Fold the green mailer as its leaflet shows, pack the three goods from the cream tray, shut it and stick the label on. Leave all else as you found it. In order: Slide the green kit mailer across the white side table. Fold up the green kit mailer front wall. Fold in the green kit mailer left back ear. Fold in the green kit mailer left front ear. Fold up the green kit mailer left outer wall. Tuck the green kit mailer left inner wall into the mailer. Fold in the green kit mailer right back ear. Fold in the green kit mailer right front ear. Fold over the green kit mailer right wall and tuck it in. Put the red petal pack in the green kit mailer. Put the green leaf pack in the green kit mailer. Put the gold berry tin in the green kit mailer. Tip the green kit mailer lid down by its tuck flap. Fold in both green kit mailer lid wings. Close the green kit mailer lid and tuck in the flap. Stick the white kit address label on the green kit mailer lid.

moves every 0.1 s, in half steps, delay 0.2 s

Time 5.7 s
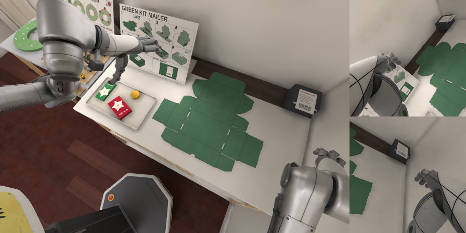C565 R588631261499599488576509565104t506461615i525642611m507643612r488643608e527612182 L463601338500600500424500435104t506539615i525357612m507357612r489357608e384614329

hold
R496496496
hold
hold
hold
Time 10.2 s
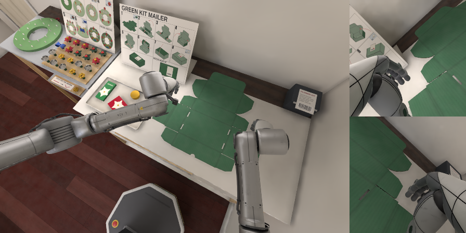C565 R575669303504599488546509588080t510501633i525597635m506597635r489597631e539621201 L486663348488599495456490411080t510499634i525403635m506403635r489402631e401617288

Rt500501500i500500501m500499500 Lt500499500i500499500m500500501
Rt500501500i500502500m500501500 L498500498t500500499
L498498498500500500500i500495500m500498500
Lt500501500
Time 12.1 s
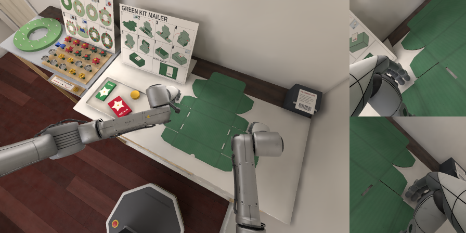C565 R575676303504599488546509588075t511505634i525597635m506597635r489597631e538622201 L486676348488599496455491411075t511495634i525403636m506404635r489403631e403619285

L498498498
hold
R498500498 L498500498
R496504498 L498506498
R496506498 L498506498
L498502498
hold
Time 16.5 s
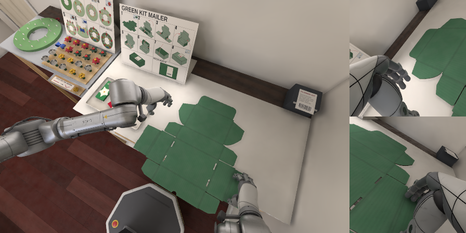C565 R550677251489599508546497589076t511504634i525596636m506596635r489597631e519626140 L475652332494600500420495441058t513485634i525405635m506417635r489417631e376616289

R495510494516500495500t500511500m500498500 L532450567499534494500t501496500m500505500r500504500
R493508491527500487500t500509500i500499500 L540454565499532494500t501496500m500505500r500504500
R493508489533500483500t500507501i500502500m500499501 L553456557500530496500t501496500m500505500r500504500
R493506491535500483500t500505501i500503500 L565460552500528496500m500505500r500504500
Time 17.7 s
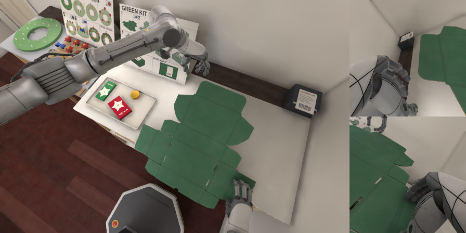C565 R548675248515581557537442572072t511506634i525593636m507595635r489597631e490626129 L514629360500600499400500499036t515473634i525405635m506436635r489433631e416580314

L552500471t501497500m500505500r500504500
Rt500501500 L517498490t501497500m500504500r500504500
Lt500497500r500504500
R499504506 Lt500497500r500505500
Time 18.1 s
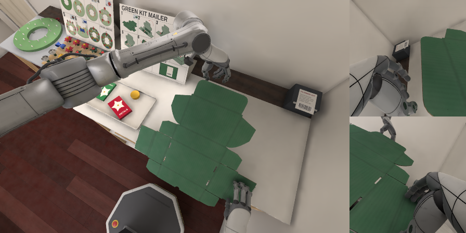C565 R548675247518575564535434567073t511506634i525595636m507595635r489597631e487626130 L531629352499600500400499505029t515469634i525405635m506443636r489438631e432576309

Ri500501499 Lt500497500
Rt500501500 Lt501497500
Ri500501500 Lt501497500
Lt500497500
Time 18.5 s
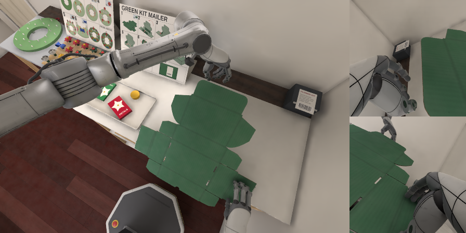C565 R548675247518575564535434567073t511506634i525595636m507595635r489597631e487626130 L531629352500600500400500504025t516466634i525405635m506445636r489444631e432576309

Lt500497500
Lt500497500
L490500481t500497500
L473502446t500497500
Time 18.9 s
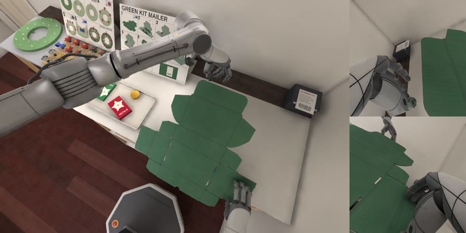C565 R548675247518575564535434567074t511506634i525596636m507595635r489597631e487626130 L531629352500600500400500504020t517461634i525405635m506445636r489444631e432576309

L465488427498504500500t500497500
R498504504 L471460428496508500500t500497500e449518513
R501504506494500505500 L485452441496512500500t500497500
R503504512481500512500 L498466452494516503500t500497500
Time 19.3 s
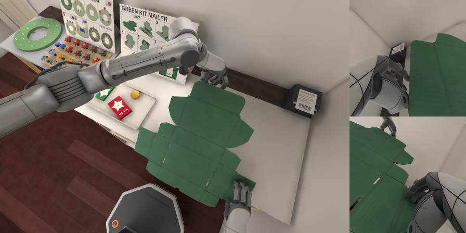C565 R548675247518575564535434567074t511506634i525596636m507595635r489597631e488626129 L526627341500600500400500506017t517458634i525405635m506445636r489444631e422583310

R505506516469500515500 L504480453492520505500i500501500r500498500
R505508516467500517500 L501482448492522503500t500493497i500506500m500503498r500487500
R505510514466500519500 L496486438492522503500t502482492i499513500m500506497
R505510514466500519500 L494492432492520503500t503472485i499519498m499509495
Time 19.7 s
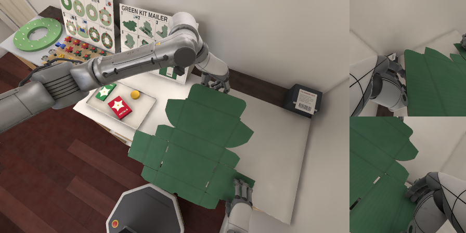C565 R548676249512585552539448576074t511505634i525596636m508595634r489597631e492626130 L525620330498600497402499519014t518455634i525405635m506445636r489443631e420582312

R505512512465500517500 L491498426492520503500t502476488r500498500
R505514512465500517500 L491504421492522503500t500487494i500508499r500501500
R505516510466500519500 L489510419492522501500t499495498i500505499r500502500
R505518510466502519500 L486516417490522501500t499494497i500507499m500501500r500503500
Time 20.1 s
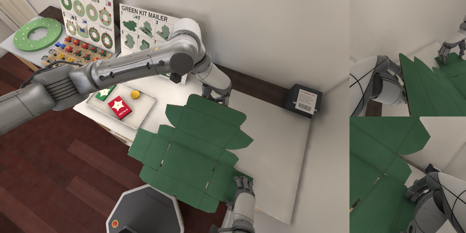C565 R549676250500595530544473586074t511505633i525596636m508595634r489597631e505626132 L523619315496600492406499534000t523431623i524423634m505453631r489432631e419583311

R503518506471502515500 L486532415492518503500t499493497i499508499
L488552417494508503500t499493497
L491566419494502503500t499493496r500501500
L495570420t499493496i500509498r500502500
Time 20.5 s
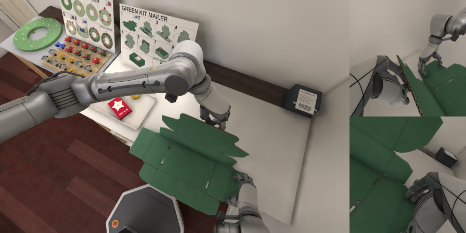C565 R550677251490599509546497588075t511504633i525596636m508594634r489597631e519626139 L520624297493599488411500547000t523430624i524423634m505455631r489435631e418589308

L502576430t498496497i500508498m500499500
L509586443502500500500t499504502i500502500m501497502
L516590454506500497500t495525510i501500502m501491505r500502500
L519584468510500495500i501501501r500504500
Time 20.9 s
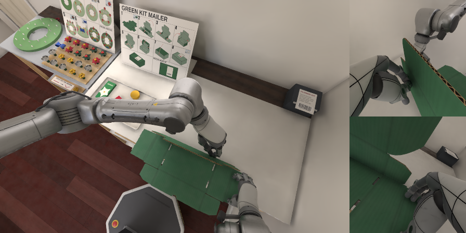C565 R550677251489599509546497589074t511505633i525596636m508595634r489597631e520626140 L519640281492599486412500547000t523430624i524423635m505454631r489437631e416600301

L520578480511500493500i501503501r500504500
L519574490515500491500i500506500r500505500
L516554495513500493500i500505500r500505500
L506526499i500506500
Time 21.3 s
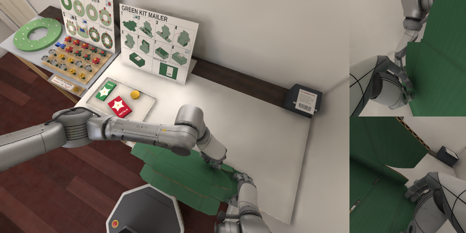C565 R550677251489599509546497589074t511505633i525596636m508595634r489597631e520626140 L524658275496600492412500547000t519449632i525427636m506449634r489441631e418608292

Li501505500
R498512498500500500500 Li500505500
Lt499506501i500506499
Lt499508501i500506499
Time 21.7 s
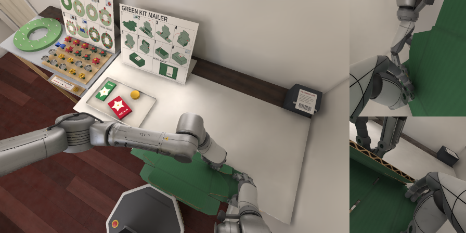C565 R550677251489599508546498589074t511505633i525596636m508595634r489597631e520626140 L526663275498600497412500547000t519449632i525434636m506449634r489445631e419610289

L488496517498498500500t498509502i500506500
L466492549492494503500t498509501i500505500m500496501
L451488575488492505500t499507501i500505500m500497501
L443488583487492507500t501497498i499503498m500501499
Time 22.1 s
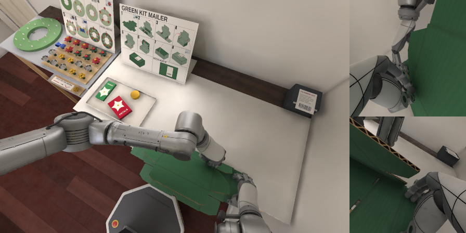C565 R550677251489599508546498589074t511505633i525596636m507595634r489597631e520626140 L524663278498600495411500546000t518455633i525440636m506447635r489445631e418610290

L446490585489494507500t503482493i498509495m500505497
L448490587492494505500t506471487i497514493m499509496
L448490589494492503500m499508496
L448490591496492504500t503485493i499510496m500504498
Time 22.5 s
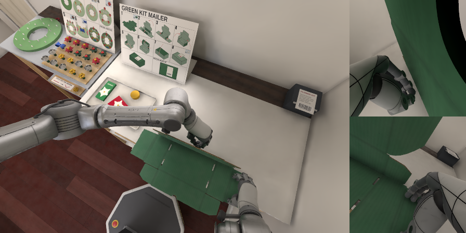C565 R550677251489599508546498589074t511505633i525596636m507595634r489597631e520626140 L511661298494599486408500540000t518452631i524444634m506448634r489445631e407605299

R494496499t500498500i500503499m499505500r500503500 L448492591496492504500t498509503i501500501m501495503
R488464505t498486499i500515497m499517498r500515497 L448492587496492504500t499507503i501502501m501494503
R476442522t496473494i500526492m500522495r500525493 L441492578498488502500
R455446538t496473492i500526491m500523493r500526491 L431492560502482502500
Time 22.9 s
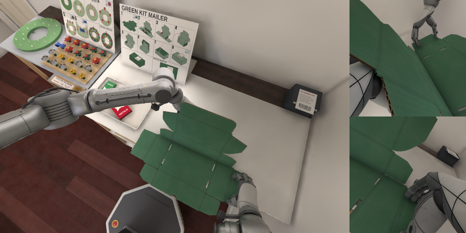C565 R549676251489599508546498589078t511504634i525598635m507599635r489599631e520626140 L502659315492598483406499535000t518453632i525442636m506449634r489445631e403601304

R440456550t498482493i500517492m500516493 L419494541508476501500t500500501
R435460554m500510495r500508496 L410496528512472499500t500499500
R450470543 L407498518512468499500t500502500i499502500
R476484520 L409500512512466499500t502489495i498509496m500504498
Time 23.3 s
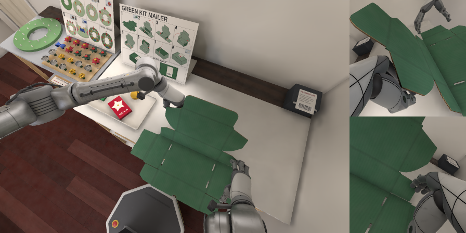C565 R538665262489599509547497588104t507474626i525628625m507626626r489628622e517630149 L484658329495599486402497518000t517457634i526444636m506445635r489445631e384601306

R494496503m500501500 L414500500514466499500t505476489i496516493m500508496
L422498483514468499500t506473487i496515492
L432498458514468497500t504482493i498508496m500504498
L443496431514470495500t502492496i498502498m499500499
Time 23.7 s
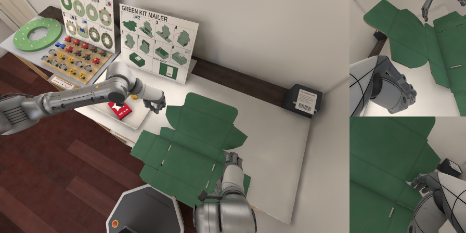C565 R535663265489599508547498588104t507473625i525628624m507629625r489629621e516631153 L468658331498600494400498496000t518455633i525448635m507448634r489445631e366604301

L450496410514470495500t500501500i498497500m499498501
L455496402516470495500
L469496421512476495500i500501500
L486498459506488497500
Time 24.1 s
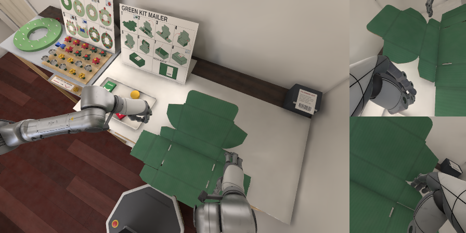C565 R535663264489599508546498589104t507473625i525628624m507629625r489629621e516631153 L455657317502600504404503473000t518455632i525444635m506447634r489445631e349613283

hold
hold
hold
Lt500499500i499502499
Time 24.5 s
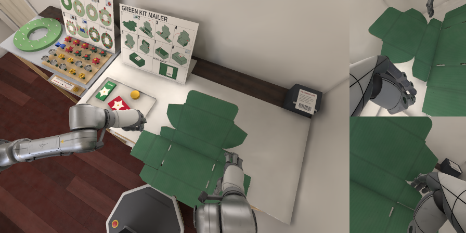C565 R535663264489599508546498589104t507473625i525628624m507629625r489629621e516631153 L452656309504600508406506466000t518456633i526445636m506447635r489445631e345619270

hold
R499498494 L499498494
R500500496 L499498494
hold
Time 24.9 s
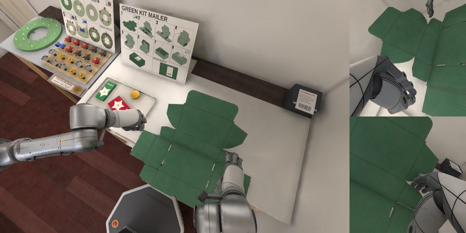C565 R535663264489599508546498589104t507473625i525628624m507629625r489629621e516631153 L452656309504600508406506466000t518456633i525445635m506447635r489445631e345619270

hold
Lt500498500
B500501500
B497508500
Li499503499 B491520499
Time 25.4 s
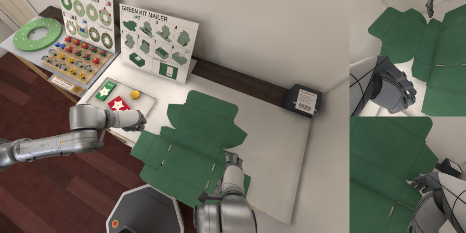C565 R535663264489599508546498589104t507473625i525628624m507629625r489629621e516631152 L452656309504600508406506466000t518456633i525445635m506446635r489445631e345619270

B484533498
B480544498
B477551498
B476552498
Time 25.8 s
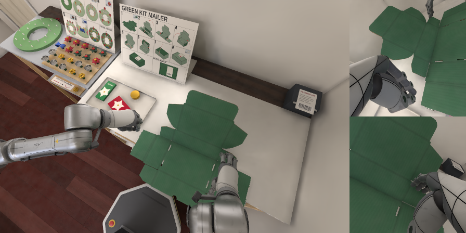C565 R528664264488599508547498588104t507473625i525628624m507629625r489629621e507631152 L446656309503600508406505466000t518455633i525444636m506446635r489445631e336619270

B478548498
B482541498
R508502497 B487530498
B493516499
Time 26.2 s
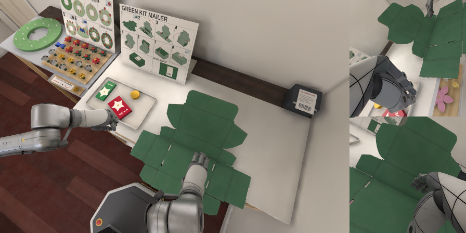C565 R502663264490599508547497588104t507473625i525628624m507629625r489629621e483631153 L420656310504600508406506467000t518455634i525445635m506446635r489445631e313619272

hold
hold
hold
hold
